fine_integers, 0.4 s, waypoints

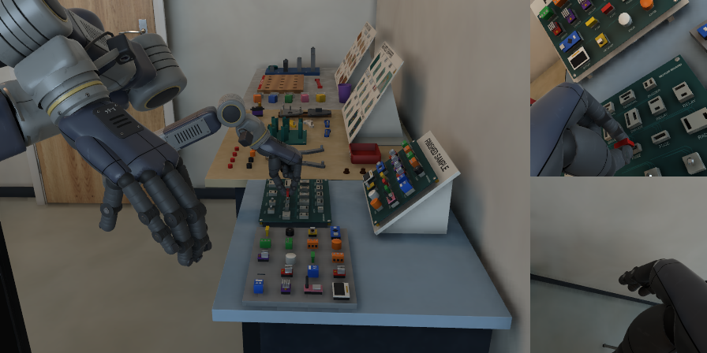R 370 -290 1099, 0 0 -100, 94 -34 0, 96, tips 15 -12 123, 21 106 124, 4 106 125, -13 107 122, -28 104 102. L 457 407 840, 6 2 -100, -99 -15 -6, 0, tips 15 -38 124, 16 -53 125, 6 -45 63, -10 -42 56, -22 -42 51. Base. Camera 546 -759 1355, -11 92 -38, 99 11 -3
36955,-29048,109854,25734,18014,-41,9600,1496,-1204,12306,2111,10565,12424,395,10633,12532,-1254,10668,12163,-2814,10436,10223,45750,40677,84017,-23456,20059,-524,0,1503,-3801,12362,1644,-5289,12527,646,-4482,6327,-1004,-4198,5599,-2193,-4156,5053,0,0,0

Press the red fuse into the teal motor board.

36934,-29062,109854,25736,18016,-41,9600,1492,-1200,12307,2112,10562,12425,393,10631,12533,-1256,10666,12164,-2816,10434,10224,45674,40642,83643,-23459,20068,-523,0,1684,-4861,11994,1854,-4285,12183,645,-4477,6307,-1015,-4217,5588,-2137,-4112,5082,-1,2,-1
